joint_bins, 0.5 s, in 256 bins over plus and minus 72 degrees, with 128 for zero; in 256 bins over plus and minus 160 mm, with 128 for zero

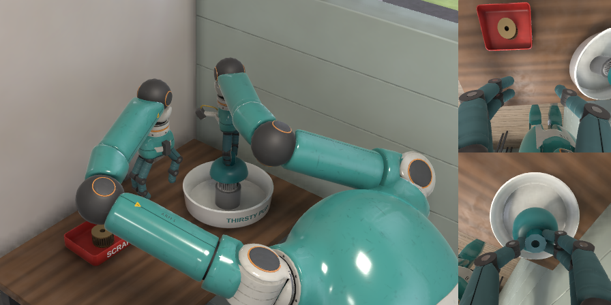R joints 163 -21 130 92 68 91 -160, 522 -115 158, -1 -1 -100, 63 -78 0, 23, tips 0 -20 145, 12 20 146, -12 19 146. L joints 130 61 -72 95 -70 101 -25, 506 128 194, 0 0 -100, 0 -100 0, 66, tips 0 42 146, 12 -41 147, -12 -41 147. Torso joints 366. Camera -625 1011 1228, 60 -58 -55, -69 -72 2

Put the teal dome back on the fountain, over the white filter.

126 126 130 130 131 124 123 16 128 128 128 128 128 128 128 128 128 128 129 128 128 128 128 128 133 128 128 128 128 128 128 128 128 128 128
